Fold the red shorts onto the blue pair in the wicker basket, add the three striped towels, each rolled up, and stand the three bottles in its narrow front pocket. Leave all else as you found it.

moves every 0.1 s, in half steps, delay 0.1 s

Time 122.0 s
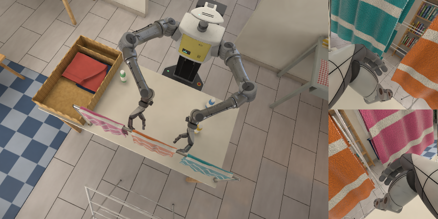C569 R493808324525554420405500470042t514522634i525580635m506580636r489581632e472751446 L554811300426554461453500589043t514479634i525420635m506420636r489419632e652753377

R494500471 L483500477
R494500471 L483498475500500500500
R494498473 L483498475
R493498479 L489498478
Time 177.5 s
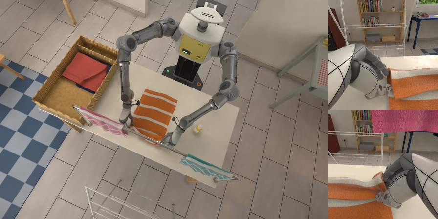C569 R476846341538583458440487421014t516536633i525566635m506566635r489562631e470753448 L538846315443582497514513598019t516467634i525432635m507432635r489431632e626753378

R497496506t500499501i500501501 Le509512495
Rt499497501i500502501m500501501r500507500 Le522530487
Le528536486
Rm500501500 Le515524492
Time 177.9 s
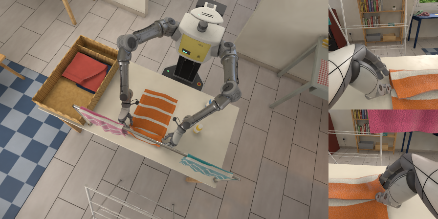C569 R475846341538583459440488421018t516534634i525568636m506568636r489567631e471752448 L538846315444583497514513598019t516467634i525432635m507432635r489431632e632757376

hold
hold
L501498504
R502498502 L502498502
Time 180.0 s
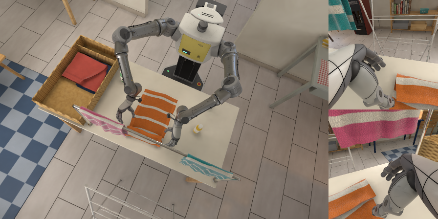C569 R473834352519585451409497459078t511504634i525598636m507598635r489599632e463748459 L540831321458590491475498597079t511496634i525401635m507401635r489401632e625743382

R530474518524510499500 L501474522512488486500
R529480512522500501500 L503484521510498485500r500499500
R525484508518486503500 L506490517508510487500
R523486507516476502500e504494499 L508492517508520489500
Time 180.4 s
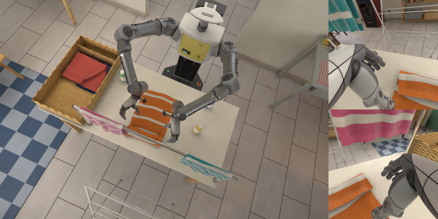C569 R479829356517592465407504463081t511502634i525599636m507600635r489600631e466744457 L541827325468595496468494595081t511498634i525401635m507401635r488400632e623742383

R525486508516472502500 L508494517508524489500
R528486504516470504500 L508494515508526489500
R528490502516472504500 L508494513508526489500
R530492502516472504500 L506494515508526489500
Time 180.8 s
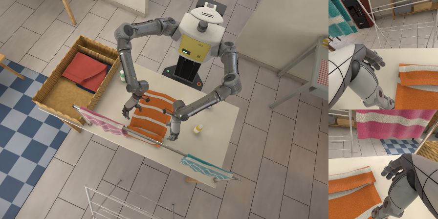C569 R484827358520596480417507445081t511502634i525599636m507600635r489600631e467743457 L543826329477597506486491598081t511498634i525401635m507401635r488400632e627742382

R530492500516472504500 L506494515508524489500
R532490501516472502500 L508494515508524489500
R535492499516472502500 L508496515507526491500
R535492495516472504500 L508498513507524491500
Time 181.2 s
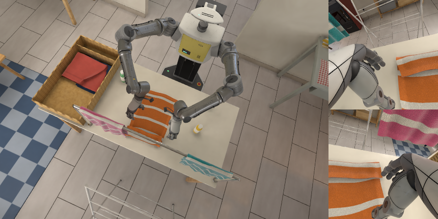C569 R491826358520598497430512430081t511502634i525599636m507600635r489600631e468744455 L544825332488598515504485599081t511497634i525401635m507401635r488400632e630744381

R535494493516472504500 L508496513506524489500
R535496493516472504500 L508496515506526489500e496508497
R535496493516472504500 L508496515508526489500
R536496491514474502500 L508496513508524489500
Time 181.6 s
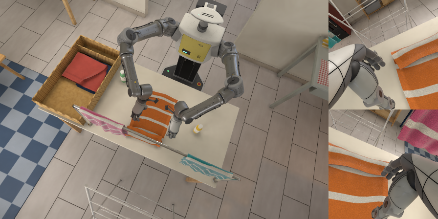C569 R498825357516598513446520418081t511502634i525599636m507600635r489600631e472747449 L546825335500598521521480596081t511497634i525401635m507401635r488400632e630745380

R530496490512478502500 L508498511505518491500
R523498493508484501500 L507500509505512495500
R512498498504492501500 L503498505502506498500
R504498501 L502498502
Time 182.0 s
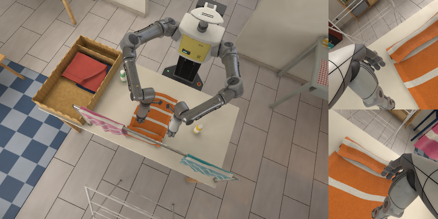C569 R504825355512597523458526413081t511502634i525599636m507600635r489600631e475749445 L548825337508597524532474591081t511497634i525401635m507401635r488400632e631746380

hold
hold
B501499500
B507495500
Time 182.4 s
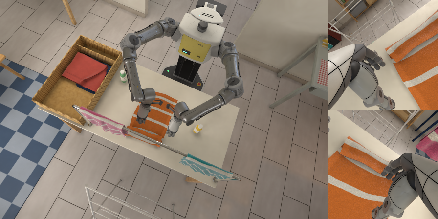C569 R504825355511597523459526413081t511502634i525599636m507600635r489600631e475749445 L547825337508597524532475591081t511497634i525401635m507401635r488400632e631746380

L502498502 B517486499
B527478498
B533474498
B533474498
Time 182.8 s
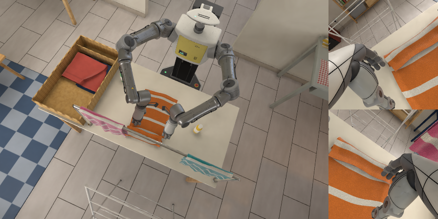C569 R491825349512597523458526413081t511502634i525599636m507600635r489600631e463749439 L535825331508597524532474591081t511497634i525401635m507401635r488400632e618746373

B526479499
B516487500
hold
hold
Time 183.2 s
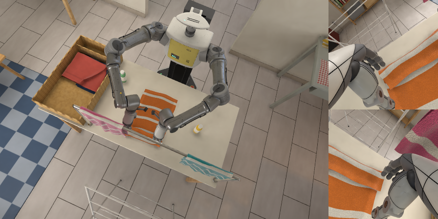C569 R482825344512597523458526413081t511502634i525599636m507600635r489600631e454748434 L525825326509597524532475591081t511497634i525401635m507401635r488400632e610745368

hold
hold
hold
hold
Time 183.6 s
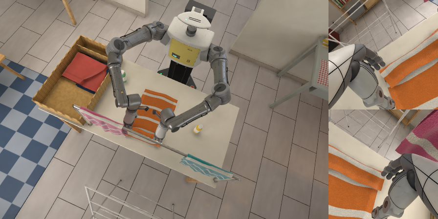C569 R482825344512597523458526413081t511502634i525599636m507600635r489600631e454749434 L526825326508597524532474591081t511497634i525401635m507401635r488400632e609746368

hold
hold
hold
hold
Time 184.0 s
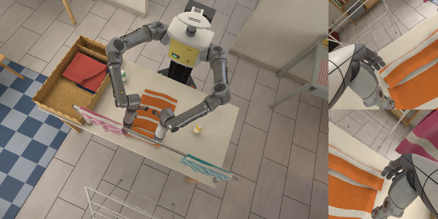C569 R482825345512597523458526413081t511502634i525599636m507600635r489600631e454749434 L526825326508597524532475591081t511497634i525401635m507401635r488400632e610746368

R499508496 L498508498i500501500
R499518490 L499518494i500501500
R498530484 L497530490i499500500
R497536477 L494538485i500499500
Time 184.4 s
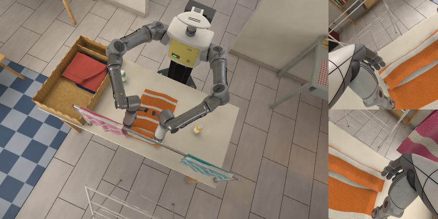C569 R482829342512596524458526413081t511502634i525599636m507600635r489600631e455752432 L525829325508597524532474591080t511498634i525401635m507401635r488400632e608749367

R495540475 L494540485
R495540475 L494540485
R495540477 L496540485
R495540477 L494540485
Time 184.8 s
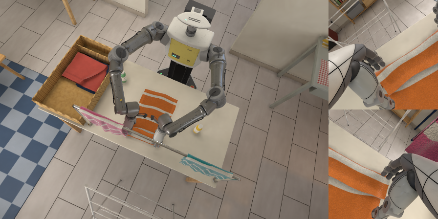C569 R481838336512596524458527413081t511502634i525599636m507600635r489600631e458760427 L524838321509597524532474591081t511498634i525400635m507401635r488400632e605756366

R495540477 L494540483
R495538477 L494538485
R497532481498498502500 L497530490
R499522490t500502500m500498500r500499500 L499522494i500502500m500502500
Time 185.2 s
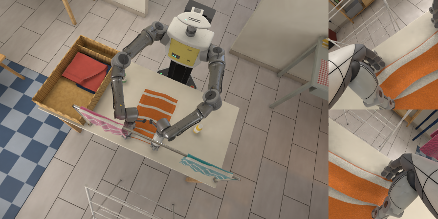C569 R479847331512596524459526413081t511502634i525599636m507600635r489600631e462768423 L522847317509597525532474591081t511498634i525400635m507401635r488400632e602763365

R504512503498500502500i500501500m500499500r500497500 L502510502i500501500m500501500r500503500
R506504513495500503500t500508501i500498500m500499500r500495500 L504504513494500501500t500493500i500504500m500502500r500505500
R508504517493500503500t500502500i500500499m500498500r500499500 L508502517492500503500t500500499i500502500r500500499
R507504519493500503500t501504500i500497499m500495500r500498500 L508500517493500503500t500498500i500505500m500505500r500501500
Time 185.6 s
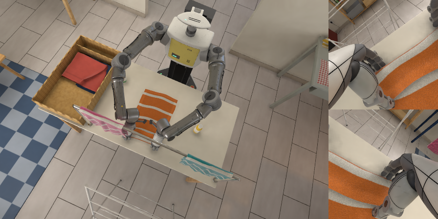C569 R480849332509598520458522412074t512508634i525598636m506598635r489596631e461766424 L523849318507598521533478592075t511494634i525404635m507403635r489403632e603762365

R508504517493500503500i500496500r500497500 L506502517494500501500t501497500i500504500m500505500r500504500
R506504517493500503500t501504500i500493500m500495500r500495500 L506502515492500503500t500492500i500504500m500502500r500507500
R506502515489500505500t501504500i500493500m500495500r500495500 L506498513487500504500t501481499i499509500m500504500r500507500
R506498513485500506500t501504500i500495500m500495501r500495500 L505496511485500506500t501479498i499512499m500506499r500506500e497474508
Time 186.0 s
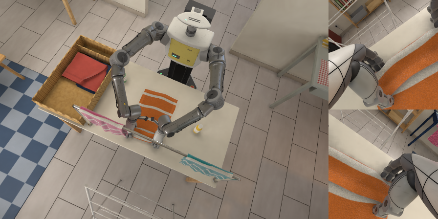C569 R481850334506599513458514411065t512511634i525592635m506592635r489592631e459762426 L524850321505599514533485593062t513486634i525409635m507407635r489409631e605758365

R505498511483500508500t501503500i500496500m500496501r500496500 L505496511481500507500t502473495i499517498m500511498r500506500e491472509
R505496511480500509500t500507500i500495500m500499500r500495500 L503496510479500507500t499506500i501499500m500501500r500502500e486472510
R505498511480502511500t500501500i500499500m500499500r500499500 L505498509477500507500t498513502i501495501m500501501r500502500e482474512
R505496509478502511500t500502500i500497500m500496500r500497500e519470497 L505498511475500507500t498507502i501499501r500502500
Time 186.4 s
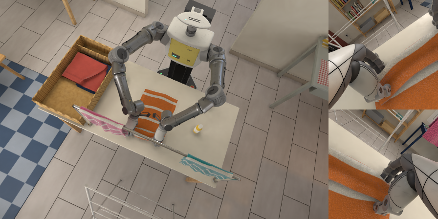C569 R481849335499600498457498410055t513516634i525587635m506589635r489587631e459756428 L525849322499600498534502594048t514478633i525416635m507413635r489413631e603749368

R505498511476500511500t500503500i500497500m500498500r500495500e517476496 L505498511475500508500t500499500i500503500m500502500
R505498511476500513500t501512499i500493500m500497500e511490495 L505498511475498508500t500500501i500501500m500501500
R507496511478500513500t500501500i500498500m500498500r500498500 L505498511477498507500i500499500m500504500r500503500
R507496511480500511500t500502500i500497500m500495500r500498500 L503498510479500507500t500495500i500503500m500501500r500506500
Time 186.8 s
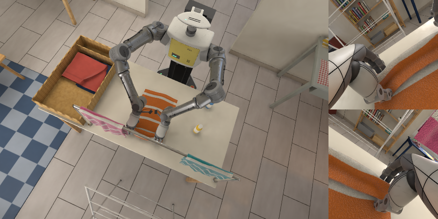C569 R482849337491598480458478412045t514522634i525582635m506585635r489583632e461751428 L525849323493598480532521592045t514478634i525418635m507415635r489416631e600745370

R505496511480500511500t500498500i500500501m500499500r500498500 L505498511477500507500t501487497i499508499m500503499r500506500
R507496511478500511500t501512498i500493499m500498499r500496500 L504498513477500507500t502480495i499513498m500505499r500505500
R507498511476500511500t502524495i499486498m500495499r500496500 L504498513477500509500t501484496m500506499r500504500
R505498511476500513500t503531491i499482496m500491498r500496500 L505498511475498508500t500492498i500506499r500504500
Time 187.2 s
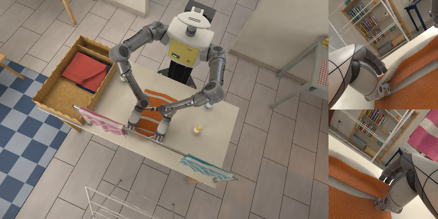C569 R483848338484592464461461417030t516532632i524575635m506581634r489579631e460753428 L526848324486592464531539587019t517460630i524430634m507421634r489423631e599747370

R505498511476502513500t501521494i499487497m500491499r500496500 L505498511473498508500t499500501i500502500m500503500r500505500
R505498511476502513500t497482505i501509502m500500501r500501500 L505496511473498508500t498505503i500499501m500501501
R503500508485500508500t495473507i501512503r500502500 L503498507483500506500t498507503r500503500
R501500504t495473505i501512502r500502500 Li501498501m500501501r500503500
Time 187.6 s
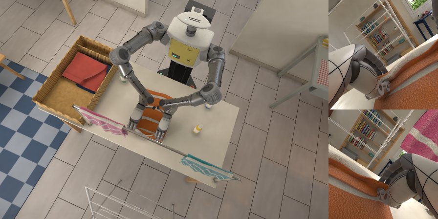C569 R483847339477584451464445424029t515530634i525575635m506577635r489578632e460757427 L526847326481584449528555579021t516463633i524430634m507423635r489428631e596751369

Rt499491501i500503501 L504500503t499503501r500503500
Rt500499500i500499500 Lt499502501
L502498500r500502500
hold
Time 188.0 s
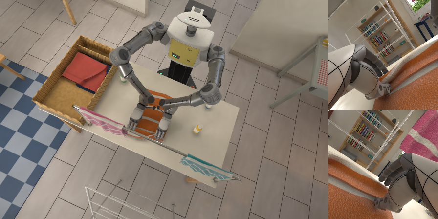C569 R483847339477584450464445424038t514524634i525578636m506578635r489578632e460757427 L526847326481584448528555579024t516467634i525429635m507424635r489431631e596751369

L502498502t500501500m500501500
Lr500501500
Rt500499500
hold
R500496500502500498500t500497499i500502499m500502500r500502500 L500498500504500499500t500501500r500499500
R498492498511500495500 L501494496513500496500t499504500i500497501m500498500r500495500
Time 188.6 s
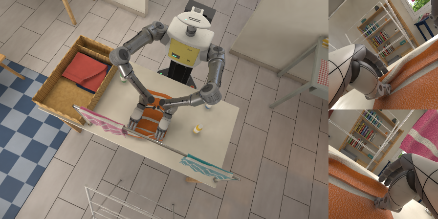C569 R483848339477584451464446424038t514524634i525578636m506578635r489578632e460757427 L526848326482584449528554579024t516467634i525429635m506425635r489432631e597751369

R497490495517500492500t499496500i500502500m500502500r500502500 L499488494519500495500t499505500m500501500r500494500
R499488494520500491500t499496500i500503500m500503500r500503500 L499486496519500493500t499509500i500493500m500497500r500491500
R499488494520500491500i500503500m500504500r500504500 L499488496519500493500t499504500i500498500m500501500r500496500
R497488495517500492500t499497500i500504500m500504500r500504500 L499490494517500494500t499505500i500496500m500497500r500495500
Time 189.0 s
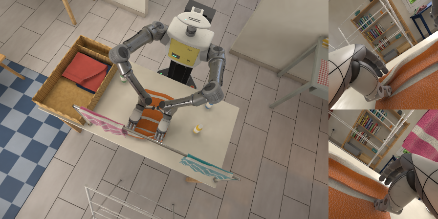C569 R483846338482591462461458418046t513519634i525581635m506581635r489582632e460752428 L526846325486591460530542585035t514474634i525424635m507423635r489424632e599746370

R497488495515500492500 L499490494517500494500t500502500m500499500r500498500
R497488495513500492500t499496500i500504500m500504500r500504500 L499488496515500494500t499505500i500495500m500495500r500495500
R499490496513500494500t500498500i500502500m500502500r500502500 L499488496515500494500t500501500i500498500m500498500r500499500
R497492495515500494500t499495500i500505500m500505500r500505500 L499494494517500494500t499504500i500496500m500496500r500496500
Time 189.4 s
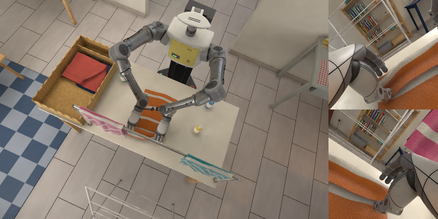C569 R482844337487595473459470414054t513516634i525586635m506586635r489586632e461749429 L525844324490595471532530590042t514478634i525420636m507420635r489420632e600743371

R497494492515500492500t500498500i500502500m500502500r500502500 L499494492517500496500t500502500i500499500m500498500r500498500
R497494492515500492500t499496500i500504500m500505500r500505500 L497494492515500496500t499505500i500495500m500495500r500495500
R497494492513500494500t500499500i500501500m500502500r500502500 L497494492513500496500t500502500i500499500m500498500r500498500e496504499
R497492492511500493500t499495500i500505500m500504500r500505500e505506495 L497494493513500496500t499504500i500496500m500496500r500496500e496506497
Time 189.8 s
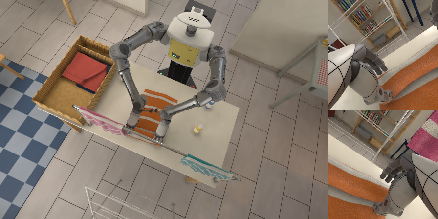C569 R482844336492598484457482411061t512512634i525589635m506590635r489590632e461748429 L525844322494598483532518593050t513482634i525416636m507416635r489416632e600742372

R497494493511500493500t500498500i500502500m500501500r500501500e503508494 L497494493513500496500t500501500i500498500m500499500r500499500
R497494493511500493500t499495500i500505500m500504500r500504500 L499496492513500496500t499504500i500495500m500496500r500495500
R497496493511500495500t500499500i500501500m500502500r500501500 L499496492512502498500t500502500i500498500m500499500r500498500
R497496493511500495500t499496500i500504500m500505500r500504500 L497496492510502497500t499505500i500496500m500496500r500496500
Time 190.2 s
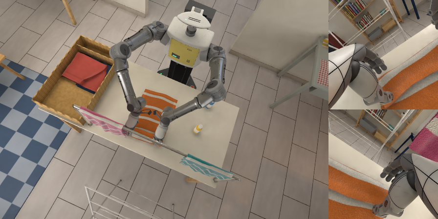C569 R481843334496600493457492410069t512508634i525594635m506593635r489594632e461749428 L524843320498600492533508594056t513485634i525413636m507413635r489412632e602744370

R497496493509498495500t500498500i500501500m500502500r500502500 L497494493510500497500t500502500i500499500m500498500r500499500
R497494493507498495500t499495500i500505500m500504500r500505500 L497494495510500497500t499504500i500496500m500495500r500496500
R499494496507500495500t499494500i500507500m500506500r500507500 L499496496508500499500t499506500i500493500m500493500r500493500
R500498498 L500496498t499509500i500490500m500490500r500490500
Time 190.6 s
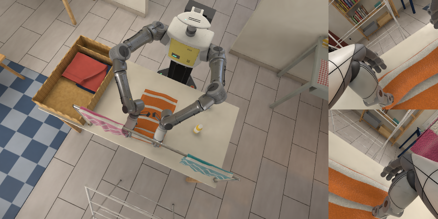C569 R480842332500600500457500410077t511504634i525598636m507597635r488598632e460753428 L523842319500600500534500594064t512489634i525409636m507409635r489409632e603747369

L502498500500500500500t498510500i500490500m500490500r500490500
Lm500494500
Rt500499500
R501494504t500503500i500497500m500497500r500498500 L502496502t501497500i500503500m500504500r500503500
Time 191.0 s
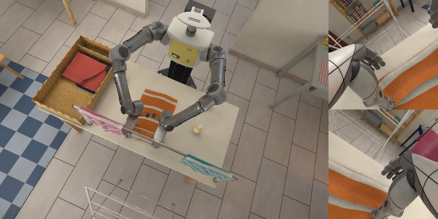C569 R480842332501600501457501410085t510500634i525602635m507602635r488603632e460753428 L523842318500600501534499594085t510500634i525398636m507398635r488398632e603748369

R503486507t501507500i500494500m500493500r500495500 L503488505t501493500i500507500m500508500r500507500
R504476513502500500500t502510500i500491500m500490500r500491500 L505476507502500498500t502490500i500510500m500510500r500510500
R505464521t502511500i500490500m500489500r500490500 L507464509t502490500i500510500m500511500r500510500
R504456527502500498500t502511500i500489500m500490500r500489500 L510456512t502490500i500510500m500511500r500511500
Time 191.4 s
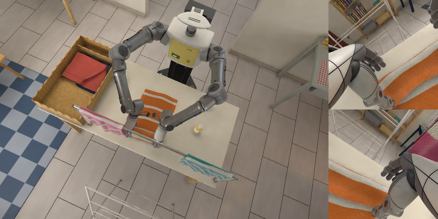C569 R481839334501600502457502410069t512508634i525595635m507593635r489596632e459750430 L524839319501600502534498594069t512492634i525407636m507407635r489406632e605745369

R506452531502500498500t502511500i500489500m500490500r500489500 L514452516502500498500t502490500i500510500m500511500r500511500e513474508
R505452533504500499500t502510500i500489500m500489500r500489500 L515452520t502490500i500511500m500505500r500511500
R505450535t500501500i499498500m500499500r500493500 L517450521504498499500t501492500i500505500m500505500r500505500
R505450539504502501500t500510498i499494499m500497499r500495500e494466525 L521450521t500498500i500504500m500504500r500504500
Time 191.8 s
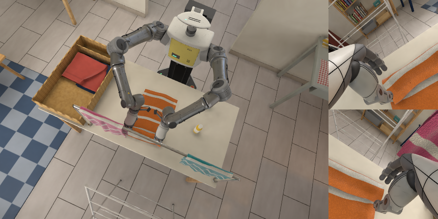C569 R482829340502600503457504410043t514521634i525581636m506580635r489582632e456742436 L527829322501600503533496594044t514479634i525420636m507419636r489420632e610737372

R504448543502506500500t500499500i500497500m500498500r500498500e498460528 L525448524500494500500t500501500m500501500
R503446547500510500500t500502500m500496500r500498500 L530446529498492500500t500496499i500505499m500501499
R501444553498510502500t500507500i500496500m500498500 L534446533498490500500t500499500i500501500m500501500
R498444556498510502500t500499500i500499500m500500501 L539444536498490500500i500501500m500501500
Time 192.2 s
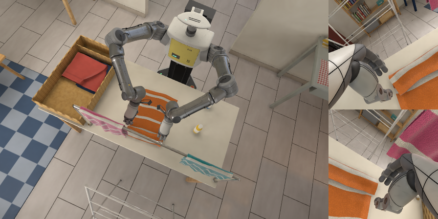C569 R482817350502600503453503412038t514523634i525578635m506578635r489579632e455732444 L532818328501600503529497596038t514476634i525424635m507421635r489422632e616728376

R493442562500510502500t500499500m500500501 L547444539498490500500t500500501i500498500
R492442568500510502500t499497501i500502500 L555442542498490500500t500499500i500499500
R492440572500510502500 L560440545500490500500e550458533
R489438575500510502500m500499499 L564440548500490498500
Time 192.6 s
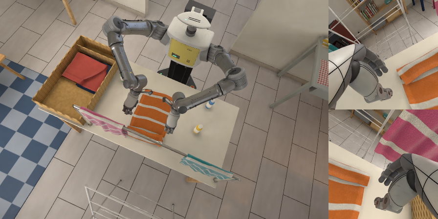C569 R481805363501600500446501416038t514524634i525577635m506578636r489578632e452723458 L543805336500600501522499598038t514476634i525422635m507422635r489422632e628718384

R489438579500510500500 L565438552498490498500
R487444575500510500500e486474567 L564442550498490500500
R489454561 L553454540500492500500
R494468542502504502500 L537470525
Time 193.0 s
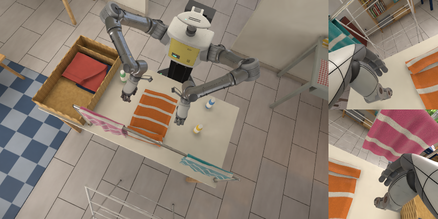C569 R478793379500600499440499420037t514524634i525578635m506577635r489578632e448717474 L556792347499600499514501599038t514476634i525422636m507422635r489422632e642711392

R497486520 L517486510
L504498503500498498500
L500500500500498498500
L502498502
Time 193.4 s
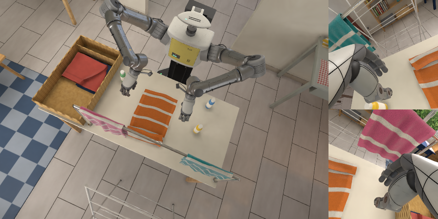C569 R477790383499600499439499421037t514524634i525578635m506577635r489578632e448717476 L560790349500600499513501599038t514476634i525422636m507422635r489422632e644710393

hold
R506498503499502496500
R514502500497504490500
R524504499497508481500
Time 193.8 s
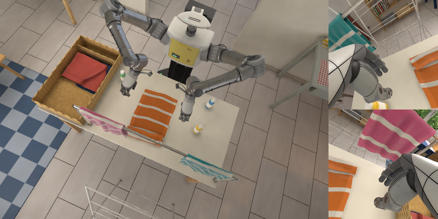C569 R478790383502600499438500421037t514524634i525578635m506577635r489578632e447717476 L560790349500600500513500599038t514476634i525422636m507422635r489422632e644710393

R534504501496512473500e498504498
R542504500495516465500e498504500
R553502499492520456500e492510499
R561498499493526449500e488514500
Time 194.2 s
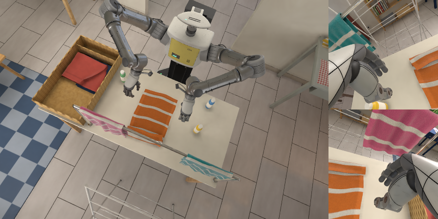C569 R487791382524597494432512428037t514524634i525578635m506577635r489578632e446718476 L560790349500600500513500599038t514476634i525422636m507422635r489422632e644710393

R565492497494532441500e486516500
R568482494495538433500e484518502
R570472490497544423500e483520504
R564462487500550415500e481522505
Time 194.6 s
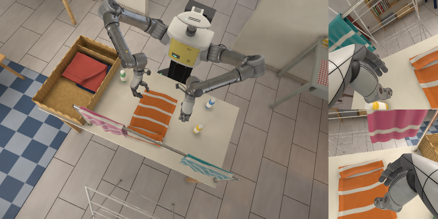C569 R503788380562576479428543446037t514524634i525578635m506577635r489578632e444721477 L560790349500600500513500599038t514476634i525422636m507422635r489422632e644710393

R555450482505558410500e481524505
R542440474512564403500e481526505
R525434467517568397500e479528507
R505430462520572392500e477528509
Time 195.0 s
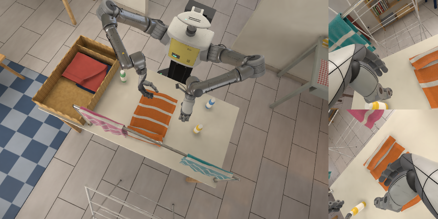C569 R515775373581526447458588478037t514524634i525578635m506577635r489578632e440725479 L560790349500600500513500599038t514476634i525422636m507422635r489422632e644711393

R481432461526576387500e476530511
R456438457531580381500e476532513
R434452456536582376500e476532511
R417466458539582370500
